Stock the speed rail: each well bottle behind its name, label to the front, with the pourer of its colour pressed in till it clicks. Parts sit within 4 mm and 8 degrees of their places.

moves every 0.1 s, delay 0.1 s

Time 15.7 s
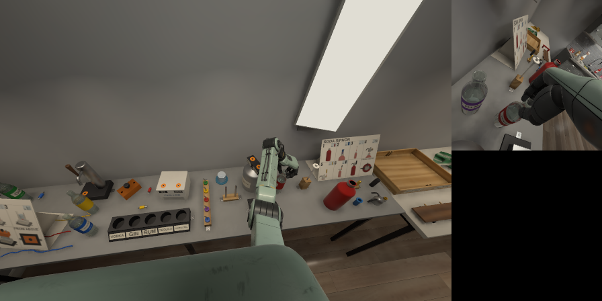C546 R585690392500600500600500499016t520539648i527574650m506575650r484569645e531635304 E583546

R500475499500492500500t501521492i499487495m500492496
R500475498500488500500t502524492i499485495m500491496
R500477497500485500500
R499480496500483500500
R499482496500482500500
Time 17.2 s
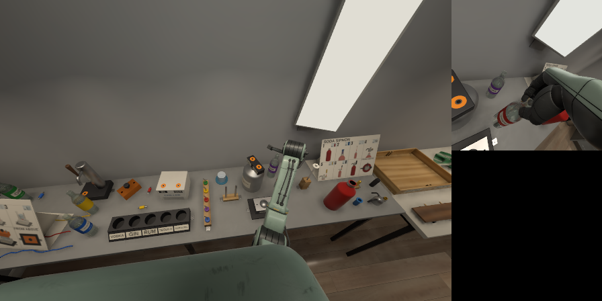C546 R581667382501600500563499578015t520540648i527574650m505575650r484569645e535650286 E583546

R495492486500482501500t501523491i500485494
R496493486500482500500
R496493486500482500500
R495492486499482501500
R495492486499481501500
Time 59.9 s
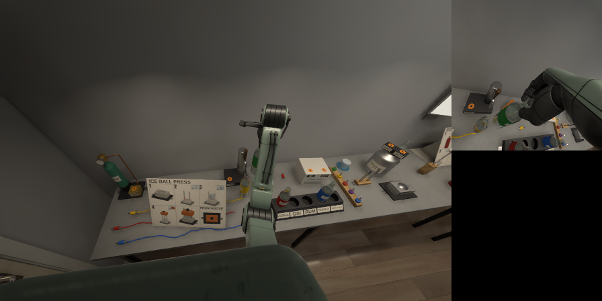C546 R544628385499600500534501594015t520539648i528573650m505573650r484568646e527638303 E583546

R552505497500510499500
R552507496501511499500
R550511493501511500500
R548514489500511500500
R545518486500512499500
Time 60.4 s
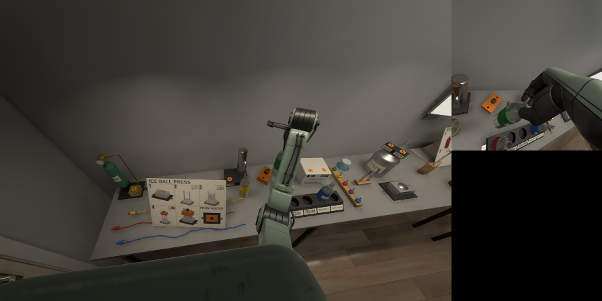C546 R573633384499600500552501586015t520539648i528573650m505573650r484568646e540637300 E583546

R542522483500512499500
R538527479500512499500
R533530477501512499500
R526535477501512499500
R521538478500512499500
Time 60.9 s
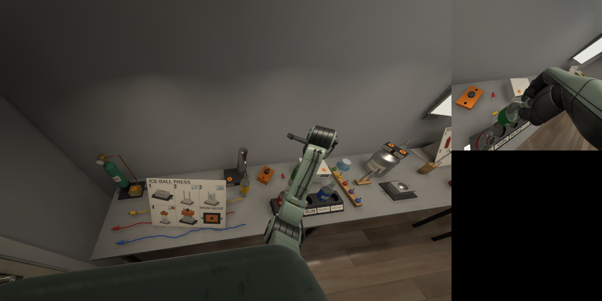C546 R596647374499600500570501572015t520539648i528573650m505573650r484568646e545643290 E583546

R514539483500511499500
R508537488500509499500
R504532493500507500500
R501525496500505500500
R500517498
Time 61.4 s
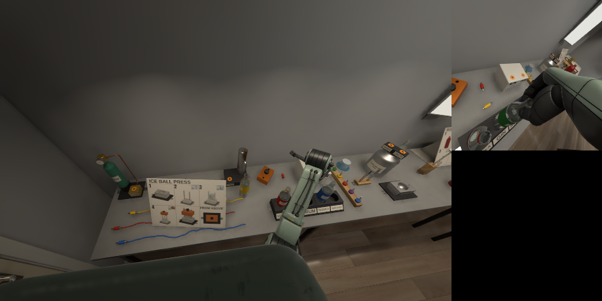C546 R604669366499600500582501557015t520539648i528573650m505573650r484568646e542651280 E583546

R500509499t503524492m500490495
hold
R499499499
R499498500
hold
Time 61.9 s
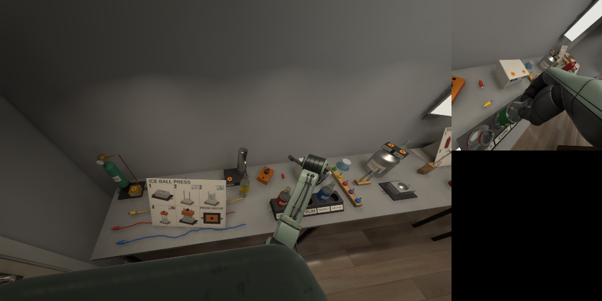C546 R604674365500600500583500556015t520539648i528573650m505572650r484568646e540653278 E583546

hold
hold
hold
hold
hold
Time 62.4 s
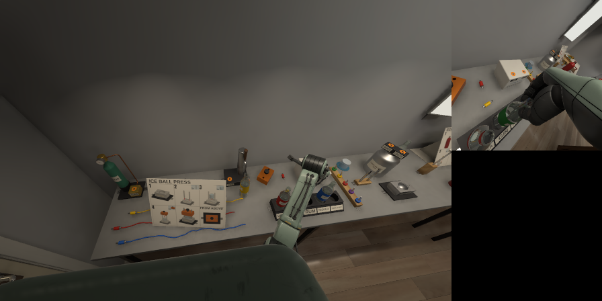C546 R604674365500600500583500556015t521539648i528573650m505572650r484568646e540652278 E583546

hold
hold
R500506499500499500500
R500513499
R500516499500499499500
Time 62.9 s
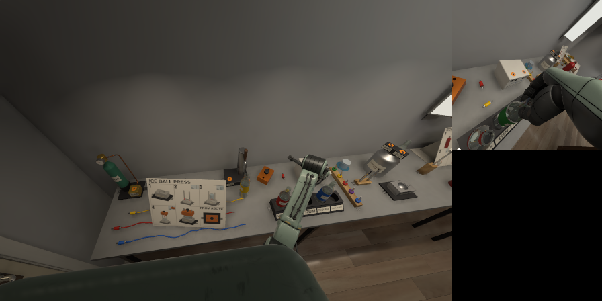C546 R604675365500600500583500556015t521539648i528573650m505572650r484568646e540653278 E583546

R500514499
R499508499t501523492i499484494
hold
R500498500
hold
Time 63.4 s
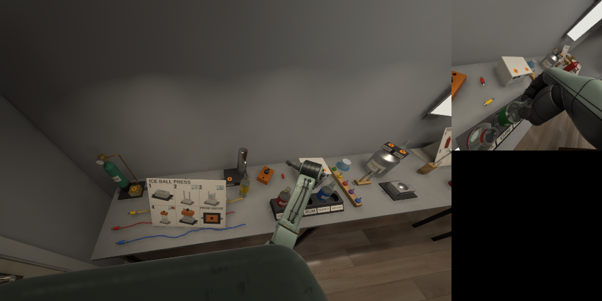C546 R604682365500600500582500557015t520539648i528573650m505572650r484568646e539654276 E583546

R500500499
R499508499
R499517500
R500516500
R500510499
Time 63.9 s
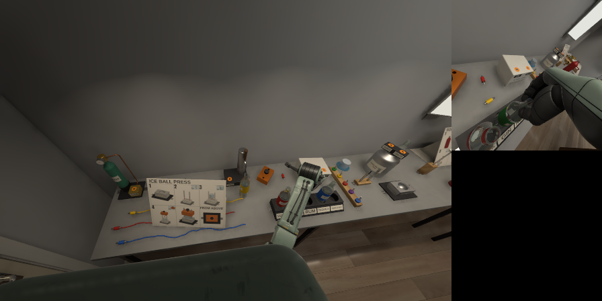C546 R604687365500600500582500557015t520539648i528573650m505572650r484568646e538655275 E583546

R500504499
hold
hold
hold
hold
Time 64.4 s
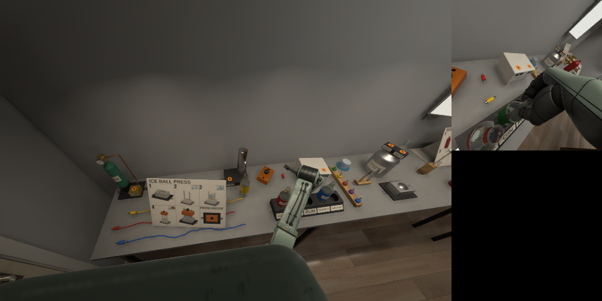C546 R604690365500600500582500557015t520539648i528573650m505572650r484568646e538655274 E583546

R500501500t500512496i499492497m501495498
Rt500499500i500499500m500499500
Ri500501500m500501500r500501500
hold
R500500499t500501500i500501500m500502500r500502500
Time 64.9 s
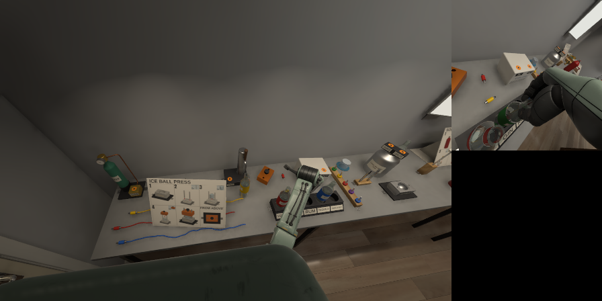C546 R604690365500600500582500557018t520536649i528574650m505573650r484568646e538655274 E583546

R500498499t500500499i500501500r500502500
R500491500t500496500i500505500m500506500r500506500
R500482500t499492500i500510500m500509500r500509500
R498474500t499487500i500512500m500511500r500516500
R494471502500501501500t499488500i500511500m501511500r500512500
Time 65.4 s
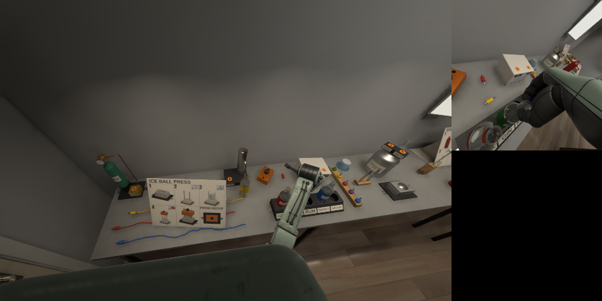C546 R604686365501600500582500557028t520533648i528579650m505579650r484574646e538655275 E583546

R483475506500502501500t500493500m501508500r500511500
R470482509500502500500r500507500
R460490511499502500500
R454496512499503500500
R452499512500503500500
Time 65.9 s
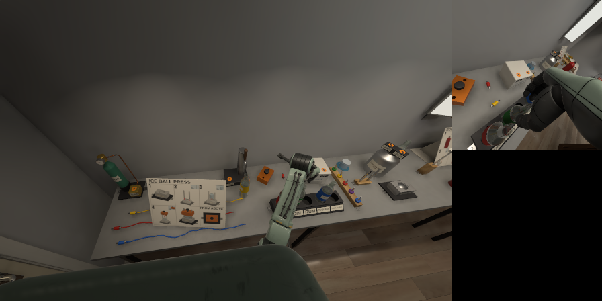C546 R594675368500600501584499555050t519522649i528590650m505590650r484590646e534654279 E583546

R452500512500503500500
R452501511500503501500
R452502511500502501500
R452502512499502501500
R452502512499503500500
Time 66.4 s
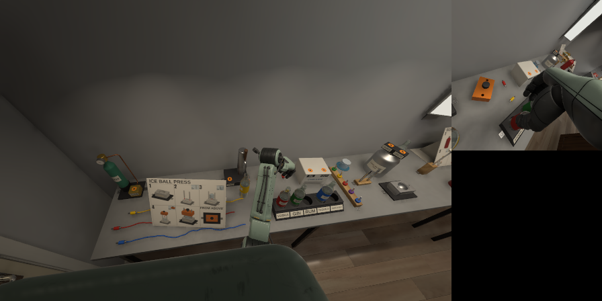C546 R565675375500600501587499549050t519522649i528590650m505591650r484591646e523655281 E583546

R452501512500503500500
R452500512500502501500
R455500511500502501500
R460501509500502500500
R470502507500502500500
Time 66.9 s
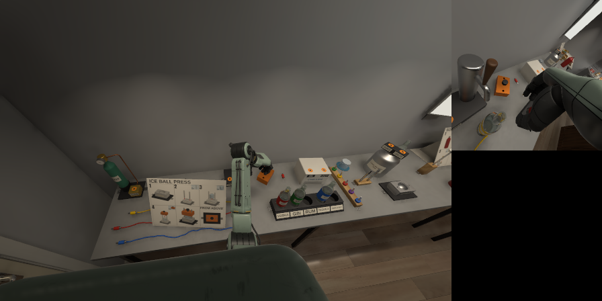C546 R538675382500600500590500544050t519522649i528590650m505591650r484591646e512653286 E583546

R480503505500502501500
R490502502
hold
hold
hold
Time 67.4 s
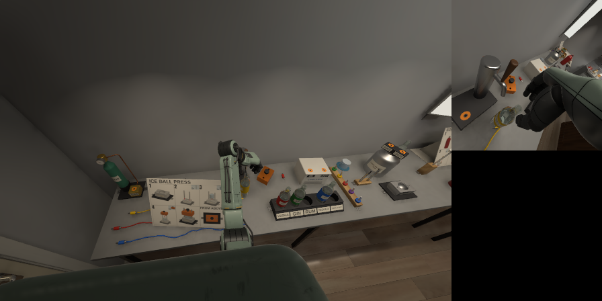C546 R528676384500600500591500542050t519522649i528590650m505591650r484591646e508651288 E583546

hold
hold
hold
R500507501t500505500i500496500m500496500r500496500
R500516501t500506500i500495500m500495500r500495500
R500524500t500506500i500495500m500495500r500495500
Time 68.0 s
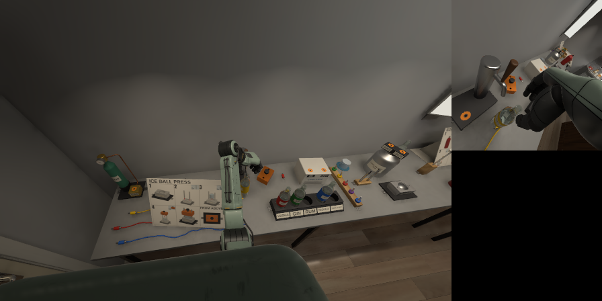C546 R529677385500600500591500542048t519522649i528590650m505590650r484590646e508652288 E583546

R500527500t500504500i500495500m500495500r500495500
R500525500t500504500i500495500m500495500r500495500
R500520500i500495500m500495500r500495500
R500511499t500504500i500495500m500495500r500495500
R500503499t500504500i500495500m500495500r500495500
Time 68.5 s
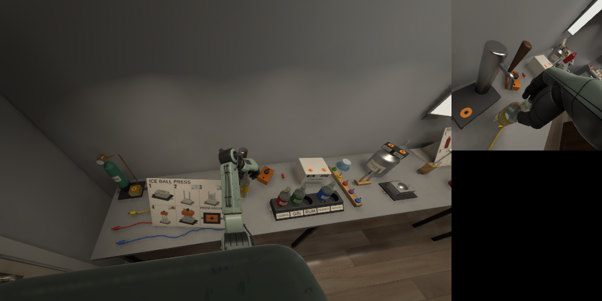C546 R529690385500600500591500542032t520530649i528581650m506582650r484582646e508653285 E583546

Rt500504500i500495500m500494500r500495500
Rt500504500i500495500m500494500r500495500
Rt500504500i500494500m500494500r500495500
Rt500504500i500494500m500494500r500495500
Rt500504499i499497499m500498499r500494500
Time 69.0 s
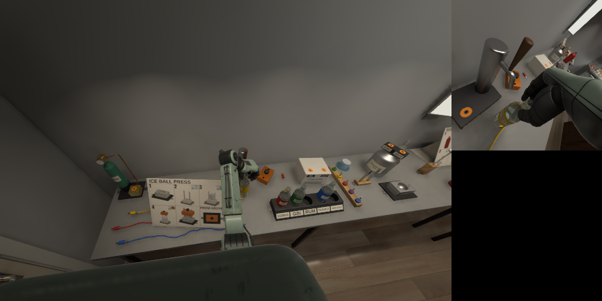C546 R529691385500600500591500542021t520535649i528575650m506574650r484575646e508654284 E583546

Rt501514496i499493497m500497498
Rt502524492i499489495m500494496
Rt502526491i500486495m500492496
Rt502522493r500499500
Rt501516496i499489497m501493498r500498500
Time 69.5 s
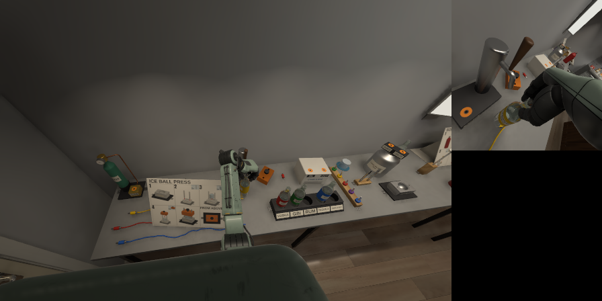C546 R529691385500600500591500542016t520538648i527573650m505573650r484568646e508654284 E583546

R500498500
R500492500t501516495
R500484500
R501475500500497500500t501520494i500488496m500492497
R502468499500493500500t502522493i499486495m500491496
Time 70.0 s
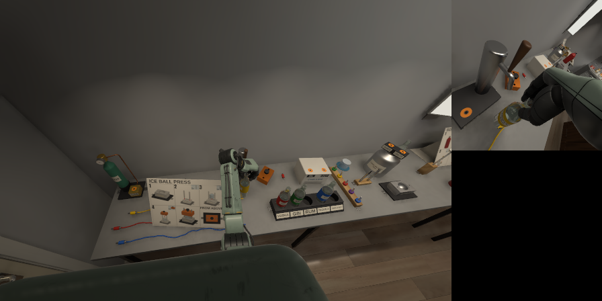C546 R529689385500600500591500542016t520538649i527573650m505573651r484567646e508653285 E583546

R508465498500489500500t502524491i499485494m500490495
R514466498500485500500
R519470498500483500500t502525491i499483494m501488495r500498500
R524473497500482500500
R527477497500482500500
